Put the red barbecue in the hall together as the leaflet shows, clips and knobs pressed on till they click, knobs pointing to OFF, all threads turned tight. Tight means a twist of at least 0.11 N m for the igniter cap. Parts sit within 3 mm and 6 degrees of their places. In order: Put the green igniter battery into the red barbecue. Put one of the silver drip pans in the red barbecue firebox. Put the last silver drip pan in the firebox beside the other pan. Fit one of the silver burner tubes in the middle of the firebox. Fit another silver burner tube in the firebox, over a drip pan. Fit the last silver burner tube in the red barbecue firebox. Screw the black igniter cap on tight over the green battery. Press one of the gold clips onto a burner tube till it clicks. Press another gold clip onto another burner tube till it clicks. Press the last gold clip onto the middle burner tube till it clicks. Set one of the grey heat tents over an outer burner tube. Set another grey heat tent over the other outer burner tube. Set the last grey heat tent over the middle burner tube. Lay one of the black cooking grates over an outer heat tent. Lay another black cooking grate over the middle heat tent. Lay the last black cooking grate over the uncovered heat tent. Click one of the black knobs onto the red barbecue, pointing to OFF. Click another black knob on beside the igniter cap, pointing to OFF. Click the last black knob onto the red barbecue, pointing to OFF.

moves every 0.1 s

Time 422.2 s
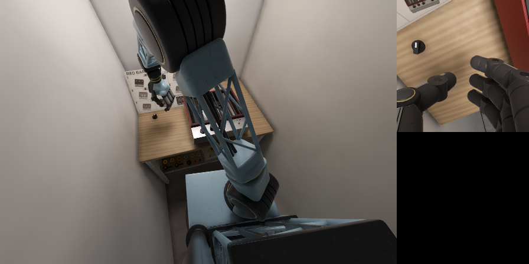C557 R441651400504600498596496472019t500478676i530519678m500520679r470519678e488521316

R444523520502508502500
R450532518501507501500
R457540515501505501500
R469547512501504501500
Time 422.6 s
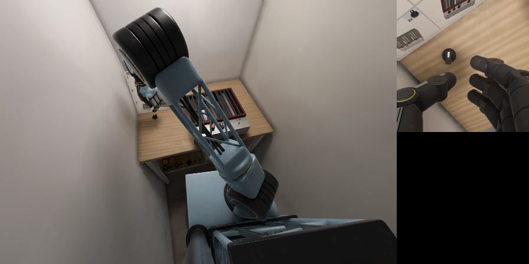C557 R420663407503600499593497463019t500478676i530519678m500520679r470519678e473536325

R481546508
R492538504501502502500
R498526502
R501512500
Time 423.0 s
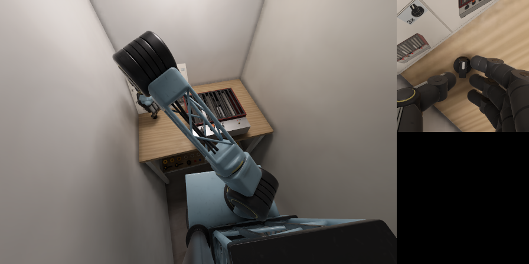C558 R414679410502600499592498460019t500478676i530519678m500520679r470519678e466546330

hold
hold
hold
hold
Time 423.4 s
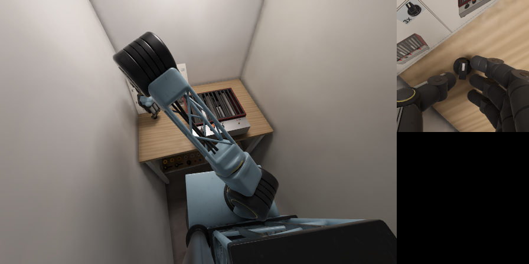C557 R414679409501600499592498460019t500478676i530519678m500520679r470519678e466546330

R501506500
R501512500500501500500
R501516500
R500515500
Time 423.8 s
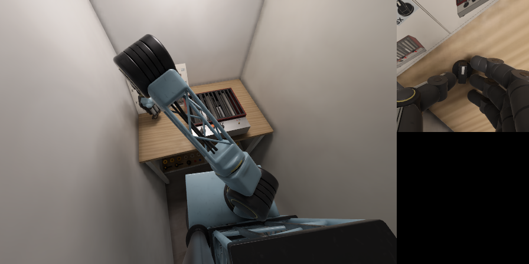C558 R414684409502600499591498459019t500478676i530519678m500520679r470519678e465548331

R500512500
R500509500
R500504500
hold
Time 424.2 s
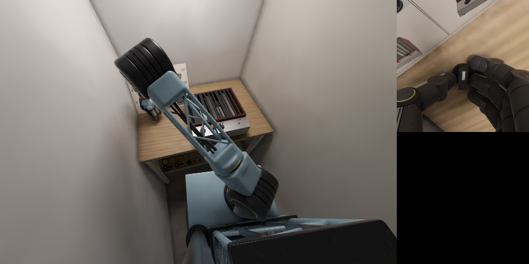C558 R414687409502600499591498459019t500478676i530519678m500520678r470519678e464550332

hold
Rt500501500i500498500m500497500r500498500
Rt500505500i500495500m500494500r500495500
Rr500495500
Ri500495500m500495499r500495500
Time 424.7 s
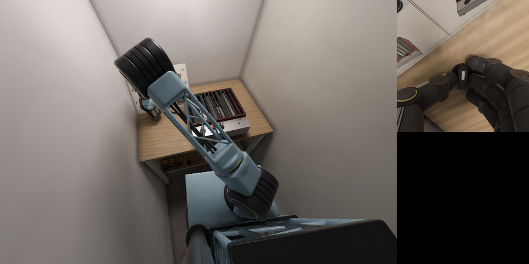C557 R414687409501600499591498459012t500481676i530516678m500516679r470516678e464550332

Rt500501500i500499500m500498499r500499500
Rt500505498i500499499m500496498r500498499
Rt500509496i500497498m500493497r500496498
Rt500513495i500495498m500492497r500494498
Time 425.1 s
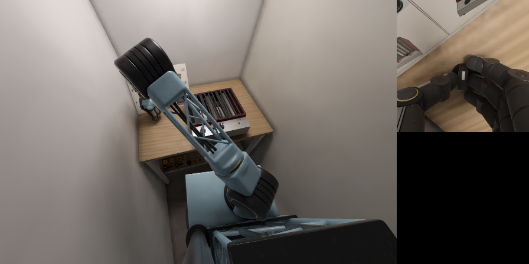C557 R414687409501600499591498459010t500482675i530513677m500516678r470513677e464550332

R500499500t500511495m500491497
R500492500t500511496i500496499m500490497r500497499
R501481500m500488496r500498499
R504466500500499500500
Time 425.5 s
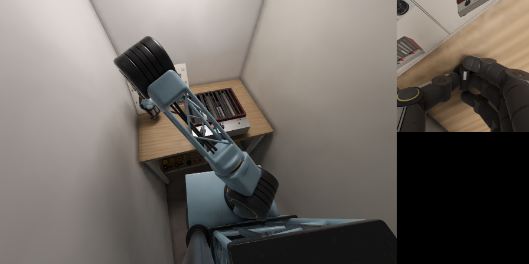C558 R414684409501600500591499459009t500484675i530508676m500517679r470508676e465548331

R508454498
R515445497500498500500
R526443494500497499500
R539448492500496499500
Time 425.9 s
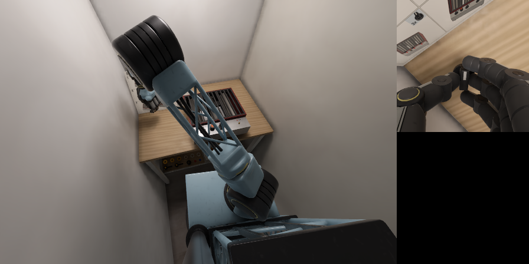C557 R420663408501600500593499462009t500484675i530508676m500517679r470507676e473535324

R547456489500495500500
R555467487499494500500
R560476486499493499500
R564485486499492499500
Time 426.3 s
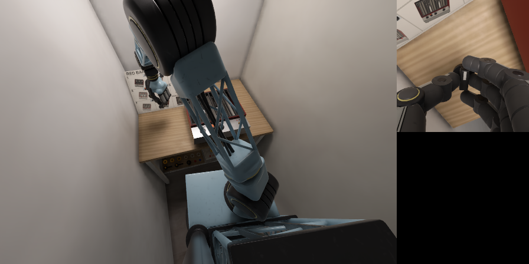C557 R441649403501600501595499470009t500484675i530508676m500517679r470507676e489520316

R565490486499491499500
R566495485499491499500
R566498485500491499500
R566499485500491499500
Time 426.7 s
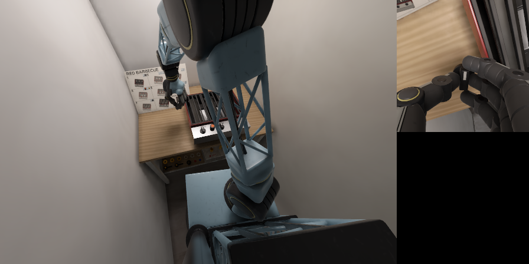C558 R465646398501600501598499481009t500484675i530508676m500517679r470507676e505510310

R566499485499490499500
R565500485499490499500
R565500485500490499500
R565500485500491499500
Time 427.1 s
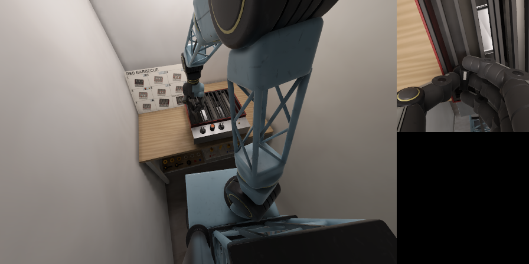C558 R495646391501600501600499496009t500484675i530508676m500517679r470507676e519504304

R565500485499491499500
R565500485499491499500
R565499485500491500500
R565499485500491500500
